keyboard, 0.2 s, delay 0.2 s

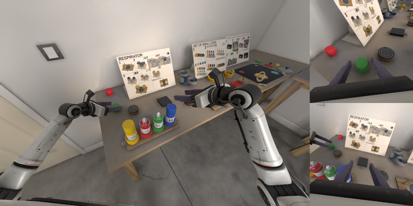R 138 343 402, -46 57 68, 83 0 56, 64. L -264 490 467, 35 62 70, 89 0 -45, 78. Base. Head 6 45. Camera 532, 0 71 71, 100 0 0

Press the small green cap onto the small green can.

L> f1 s1 x32
